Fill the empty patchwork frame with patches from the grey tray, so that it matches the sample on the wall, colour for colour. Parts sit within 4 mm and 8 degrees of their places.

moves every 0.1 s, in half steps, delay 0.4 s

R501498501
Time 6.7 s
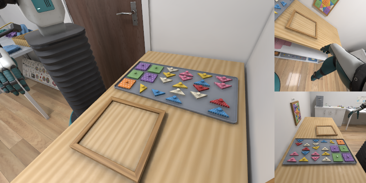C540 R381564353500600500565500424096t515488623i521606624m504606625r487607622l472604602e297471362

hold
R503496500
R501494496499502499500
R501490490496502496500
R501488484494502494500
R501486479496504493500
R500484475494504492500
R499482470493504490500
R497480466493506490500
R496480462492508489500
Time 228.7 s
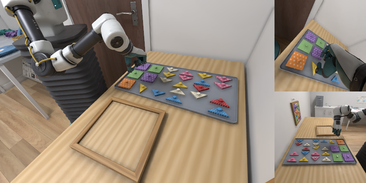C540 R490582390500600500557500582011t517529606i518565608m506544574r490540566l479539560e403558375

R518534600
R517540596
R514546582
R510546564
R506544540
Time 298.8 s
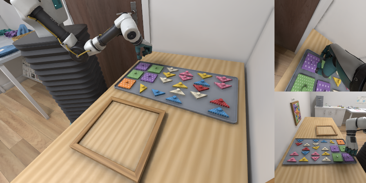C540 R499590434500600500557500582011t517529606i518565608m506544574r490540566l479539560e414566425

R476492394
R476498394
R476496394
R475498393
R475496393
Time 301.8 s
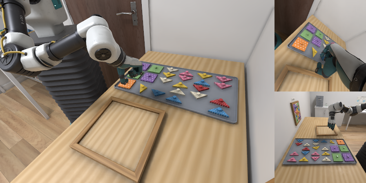C540 R485579365500600500557500582011t517529606i518565608m506544574r490540566l479539560e395541355

R521514609
R521516606
R520520605
R520524605
R518528603
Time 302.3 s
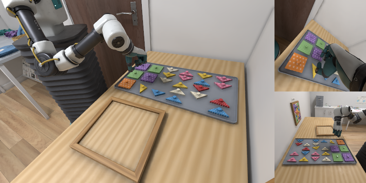C540 R490583392500600500557500582011t517529606i518565608m506544574r490540566l479539560e403558375

R518534603
R518540598
R516544581
R511546562
R506542540
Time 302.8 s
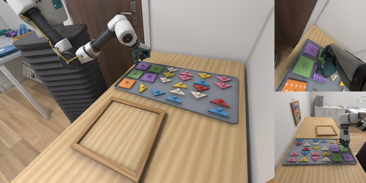C540 R496590418500600500557500582011t517529606i518565608m506544574r490540566l479539560e411567405

R501534521
R499520510
hold
hold
hold
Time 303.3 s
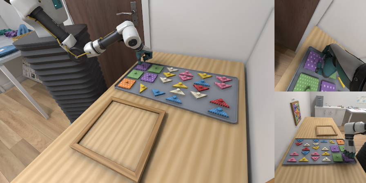C540 R499601434500600500557500582011t517529606i518565608m506544574r490540566l479539560e412567424

R499494501
R499488501
R499466501
R500442500
R497428494
R494426486
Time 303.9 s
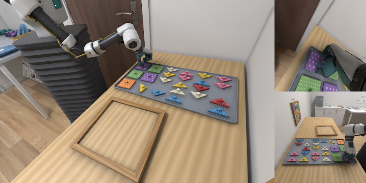C540 R499603435500600500557500582011t517529606i518565608m506544574r490540566l479539560e411567425

R490424465
R487424439
R480442415
R477464401
R476484397
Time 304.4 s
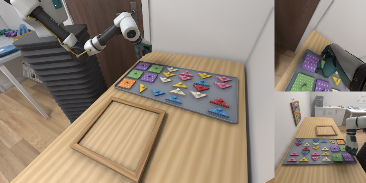C540 R499588433500600500557500582011t517529606i518565608m506544574r490540566l479539560e414566425

R475492395
R476496394
R476496394
R476498394
R475498393
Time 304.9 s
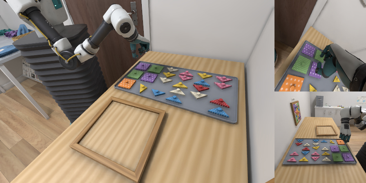C540 R494578410500600500557500582011t517529606i518565608m506544574r490540566l479539560e413564400

R476498391
R476496394
R476496394
R476496394
R476496391
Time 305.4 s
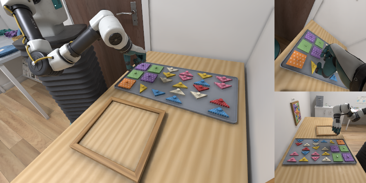C540 R488578382500600500557500582011t517529606i518565608m506544574r490540566l479539560e402554370

R476496394
R479496405
R482496419
R484496439
R489498458
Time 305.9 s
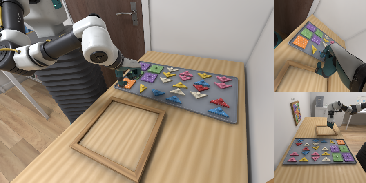C540 R483578354500600500557500582011t517529606i518565608m506544574r490540566l479539560e394538352

R493496479
R497496494
hold
hold
R504498530
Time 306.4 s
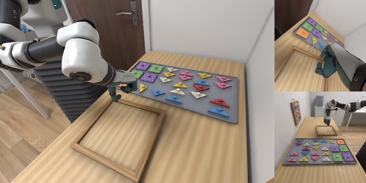C540 R479578337500600500557500582011t517529606i518565608m506544574r490540566l479539560e395531348

R510498561
R516498589
R518498600
R520502607
R521504609
R521504606
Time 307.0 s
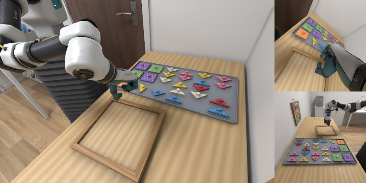C540 R480579342500600500557500582011t517529606i518565608m506544574r490540566l479539560e394533349

R521504609
R521506609
R521510606
R520514607
R521514609
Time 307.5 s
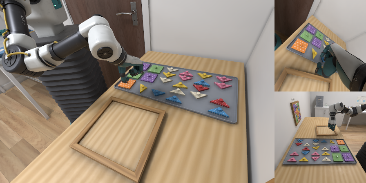C540 R485580368500600500557500582011t517529606i518565608m506544574r490540566l479539560e396545358

R520516607
R520520605
R518524603
R520528602
R520534602
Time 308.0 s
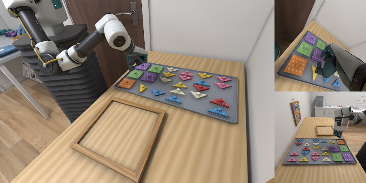C540 R491583395500600500557500582011t517529606i518565608m506544574r490540566l479539560e405560381

R518540598
R516544583
R511546562
R506542540
R501536521
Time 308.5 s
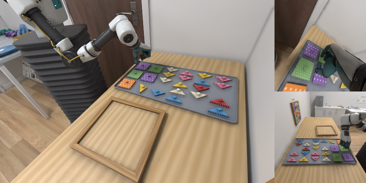C540 R497591420500600500557500582011t517529606i518565608m506544574r490540566l479539560e411567411

R500520508
R497506503
hold
hold
hold
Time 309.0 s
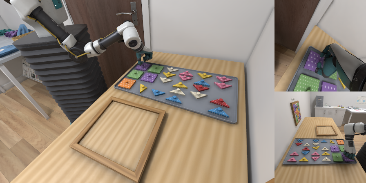C540 R499602435500600500557500582011t517529606i518565608m506544574r490540566l479539560e412567425

R499492501
R499486501
R499466501
R499444501
R499428496
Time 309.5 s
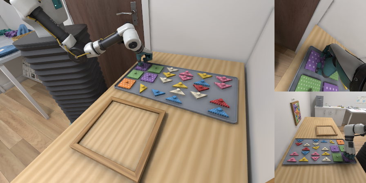C540 R499603435500600500557500582011t517529606i518565608m506544574r490540566l479539560e411567425

R494426486
R492424463
R487424439
R480442415
R476464402
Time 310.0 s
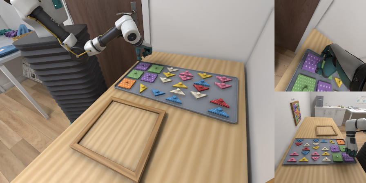C540 R499592434500600500557500582011t517529606i518565608m506544574r490540566l479539560e413566425

R476484397
R476492394
R476498394
R476496394
R476498394
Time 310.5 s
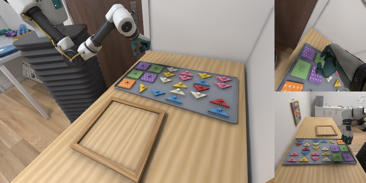C540 R495579415500600500557500582011t517529606i518565608m506544574r490540566l479539560e414565407

R475496393
R475498393
R476496394
R477496393
R476496394
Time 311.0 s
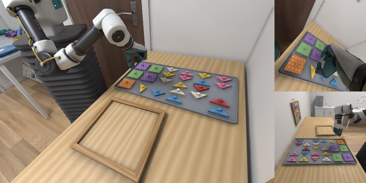C540 R490579388500600500557500582011t517529606i518565608m506544574r490540566l479539560e405557375

R475498393
R476496397
R480496407
R482496419
R484496439
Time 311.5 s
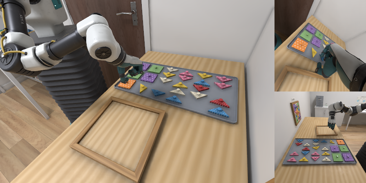C540 R484578360500600500557500582011t517529606i518565608m506544574r490540566l479539560e396541355

R489496458
R493496479
hold
hold
hold
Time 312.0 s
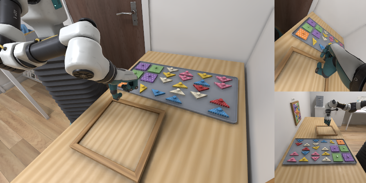C540 R479578339500600500557500582011t517529606i518565608m506544574r490540566l479539560e395532348

R504496530
R510498558
R516500586
R518500600
R520500607
R521502609
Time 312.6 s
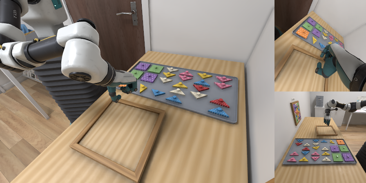C540 R479578339500600500557500582011t517529606i518565608m506544574r490540566l479539560e395532348

R523504607
R521506609
R520508607
R520510607
R521512609
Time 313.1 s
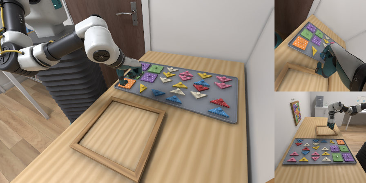C540 R484579363500600500557500582011t517529606i518565608m506544574r490540566l479539560e395542355

R521514609
R520516607
R520518605
R520522605
R520530605
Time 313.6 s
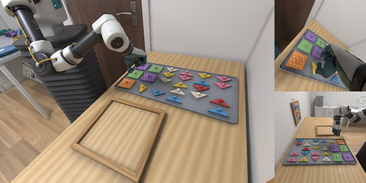C540 R490582389500600500557500582011t517529606i518565608m506544574r490540566l479539560e403558376

R518534600
R517540596
R514544579
R511546562
R506542540
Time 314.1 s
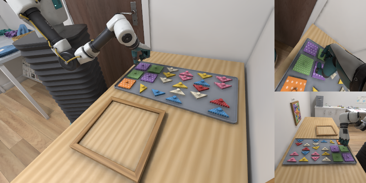C540 R496589416500600500557500582011t517529606i518565608m506544574r490540566l479539560e411567406

R501534521
R500520508
R499506504
hold
hold
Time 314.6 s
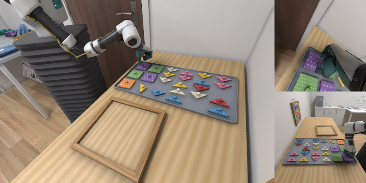C540 R499600434500600500557500582011t517529606i518565608m506544574r490540566l479539560e412567425

R499494501
R499486501
R499466501
R500444500
R499430496
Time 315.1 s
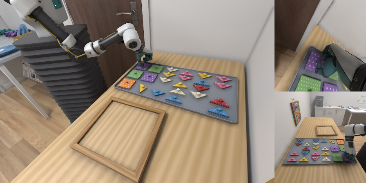C540 R499603435500600500557500582011t517529606i518565608m506544574r490540566l479539560e411567425

R494426486
R489422463
R486426441
R482442417
R477464401
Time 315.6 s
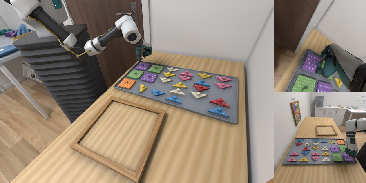C540 R499592434500600500557500582011t517529606i518565608m506544574r490540566l479539560e413566426

R476484394
R476492394
R476498394
R476496394
R475498393
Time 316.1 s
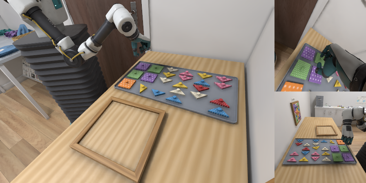C540 R495579415500600500557500582011t517529606i518565608m506544574r490540566l479539560e414565407

R476496394
R475498393
R476496391
R476496394
R476496394
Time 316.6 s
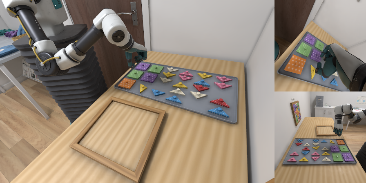C540 R490579388500600500557500582011t517529606i518565608m506544574r490540566l479539560e405557376

R475498395
R476496394
R479496405
R483496421
R486496441
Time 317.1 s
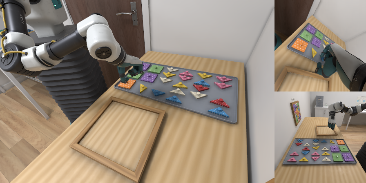C540 R484579361500600500557500582011t517529606i518565608m506544574r490540566l479539560e396542355

R487496456
R493496479
hold
hold
hold
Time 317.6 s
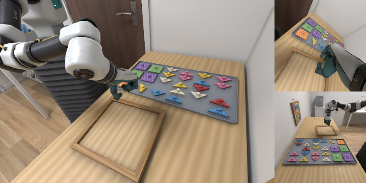C540 R480578340500600500557500582011t517529606i518565608m506544574r490540566l479539560e395532348

R504496533
R510498566
R517500596
R521500612
R524502617
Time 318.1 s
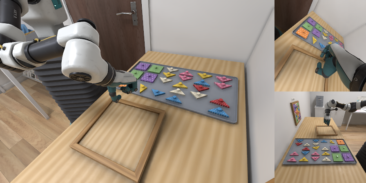C540 R479578338500600500557500582011t517529606i518565608m506544574r490540566l479539560e395531348

R523504619
R523506619
R523508619
R523510619
R523512619
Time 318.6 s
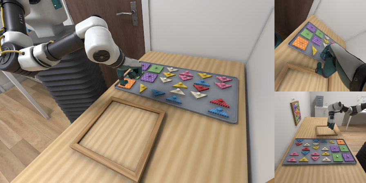C540 R484579363500600500557500582011t517529606i518565608m506544574r490540566l479539560e395540354

R523516616
R523518616
R523524616
R523526613
R521534612
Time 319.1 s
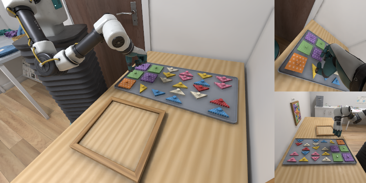C540 R490583393500600500557500582011t517529606i518565608m506544574r490540566l479539560e403558376

R520540607
R516546595
R513550578
R508546548
R504540527
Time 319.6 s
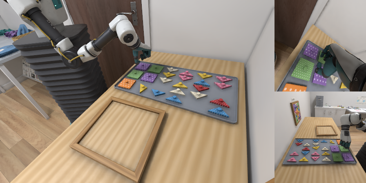C540 R497591421500600500557500582011t517529606i518565608m506544574r490540566l479539560e411567408

R499522510
R499508504
R499498501
hold
hold
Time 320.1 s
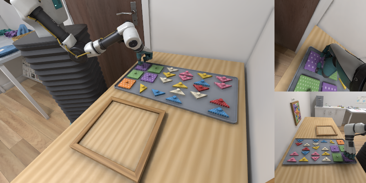C540 R500602435500600500557500582011t517529606i518565608m506544574r490540566l479539560e412567425

R499492501
R499486501
R499466501
R499444501
R499428496
R494428486
R490424462
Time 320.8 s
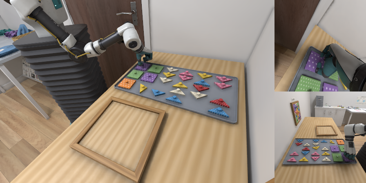C540 R499602435500600500557500582011t517529606i518565608m506544574r490540566l479539560e411567426

R484426439
R482442417
R479464402
R476482394
R475492393
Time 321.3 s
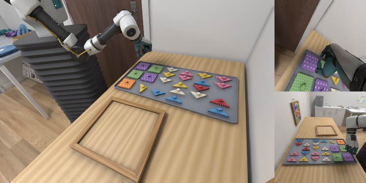C540 R499587432500600500557500582011t517529606i518565608m506544574r490540566l479539560e415566423

R475498393
R476498394
R476498394
R476496394
R476496394
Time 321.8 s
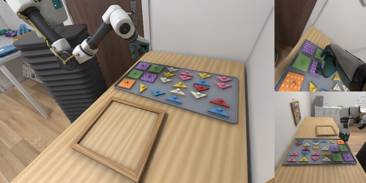C540 R494578407500600500557500582011t517529606i518565608m506544574r490540566l479539560e411563394

R476496394
R476496394
R475496393
R476498394
R476496397
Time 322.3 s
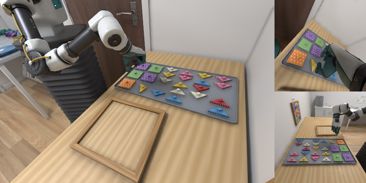C540 R488579380500600500557500582011t517529606i518565608m506544574r490540566l479539560e400551365

R479496408
R482496419
R486496438
R489496458
R493496479
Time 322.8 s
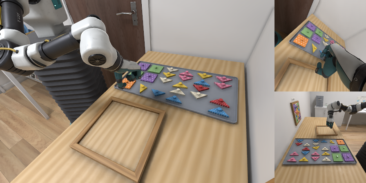C540 R482579352500600500557500582011t517529606i518565608m506544574r490540566l479539560e394536351

hold
hold
hold
R504498533
R511498568
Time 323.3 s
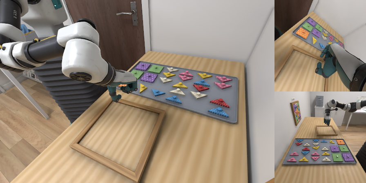C540 R479578338500600500557500582011t517529606i518565608m506544574r490540566l479539560e395531348

R517500599
R521498612
R524502617
R523504619
R524506620
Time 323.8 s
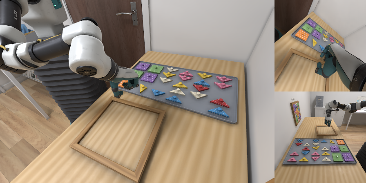C540 R481579346500600500557500582011t517529606i518565608m506544574r490540566l479539560e394533349

R524508617
R524510617
R521514617
R521516617
R523518616
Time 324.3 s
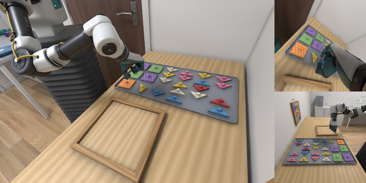C540 R487580375500600500557500582011t517529606i518565608m506544574r490540566l479539560e398547360

R523522616
R523526616
R520534613
R520540607
R517548596
